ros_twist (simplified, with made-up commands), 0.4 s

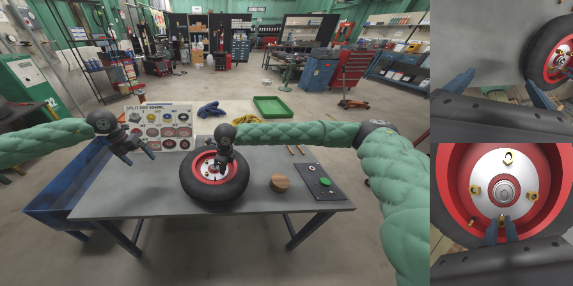R 593 -62 895, 0 0 -100, 89 -45 0, 16. L 603 303 968, 0 -34 -94, -6 -94 34, 110. Base. Camera 148 -1 1427, 77 -4 -63, -5 -100 0

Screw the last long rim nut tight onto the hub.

right_twist: {linear: {x: -0.001, y: 0.000, z: -0.020}, angular: {x: 0.00, y: 0.00, z: 0.00}}
right_gripper: {position: 0.000}
left_twist: {linear: {x: -0.001, y: 0.000, z: 0.000}, angular: {x: 0.00, y: 0.00, z: 0.00}}
left_gripper: {position: 0.110}
cmd_vel: {linear: {x: 0.000, y: 0.000}, angular: {z: 0.000}}
